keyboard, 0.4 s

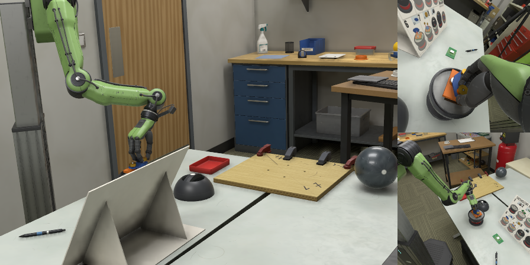R -227 562 1830, 4 100 -7, -67 -3 -74, 21, tips 15 30 125, 24 65 126, 6 66 126, -10 40 66. Base. Camera 1446, -1 25 97, 100 5 0

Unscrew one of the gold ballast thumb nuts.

> w1 k1 e2 x17 thumb 0 5 -1 index 0 -2 -1 middle 0 -7 -1 ring 0 0 -3
